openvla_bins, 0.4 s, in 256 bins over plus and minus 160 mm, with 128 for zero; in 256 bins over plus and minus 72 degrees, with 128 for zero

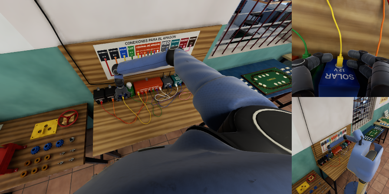R -237 18 1022, -5 60 80, -94 24 -24, 39, tips 0 -32 160, 15 29 160, -15 29 160. Base. Head -20 54. Camera 878, 0 -58 -81

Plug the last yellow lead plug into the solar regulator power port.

128 127 126 128 128 128 67 128 129 127 128 128 128 128 128 128 128 128 128 128 128
